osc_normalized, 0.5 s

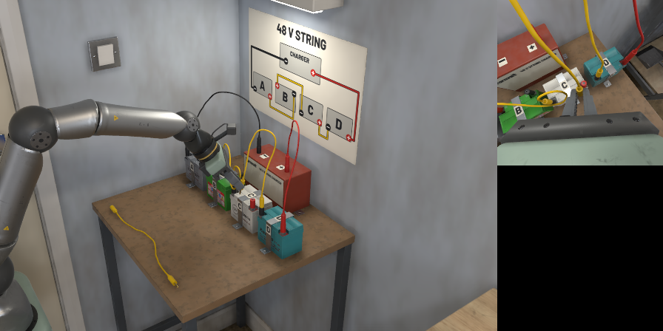R 672 -94 957, 54 -25 -81, -42 -91 0, 11. Camera -4 -1161 1722, 48 73 -49, 83 -56 -1

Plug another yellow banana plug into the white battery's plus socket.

[0.124, -0.122, -0.044, -0.129, -0.208, 0.049, 1.00]
